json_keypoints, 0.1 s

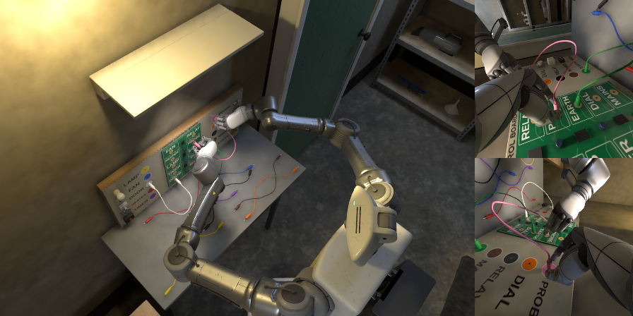R 807 -179 292, 85 7 -52, -9 100 0, 11, tips 15 32 134, 17 70 135, 7 47 73, -11 45 66. L 801 -51 234, 88 -5 -47, 6 100 0, 7, tips 16 -34 134, 17 -67 135, 7 -48 71, -11 -45 64. Base. Camera 113 529 1492, 35 -43 -83, -72 -69 6
{"right": {"points": [704.2, -187.5, 353.6, 807.9, -193.8, 291.7, 805.2, -163.3, 291.6], "thumb": [15.4, 31.6, 134.3], "index": [16.8, 70.1, 135.4], "middle": [7.0, 46.7, 73.2], "ring": [-11.5, 45.3, 66.5]}, "left": {"points": [695.3, -45.3, 290.1, 802.0, -37.5, 233.9, 800.4, -64.7, 233.8], "thumb": [15.9, -34.2, 134.1], "index": [16.5, -67.4, 135.4], "middle": [7.4, -47.8, 70.7], "ring": [-10.9, -44.8, 63.6]}, "base": [0.0, 0.0, 0.000]}

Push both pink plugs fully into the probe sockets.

{"right": {"points": [698.9, -185.4, 350.0, 803.1, -192.8, 289.4, 801.2, -164.5, 289.2], "thumb": [15.7, 32.8, 134.4], "index": [16.7, 67.8, 135.9], "middle": [7.0, 46.3, 75.0], "ring": [-10.4, 43.6, 71.0]}, "left": {"points": [689.9, -48.4, 290.0, 796.2, -38.2, 233.7, 795.3, -65.4, 233.6], "thumb": [16.1, -33.6, 134.1], "index": [16.1, -67.1, 135.3], "middle": [6.4, -47.4, 76.9], "ring": [-10.9, -43.4, 69.6]}, "base": [0.2, 0.0, 0.000]}
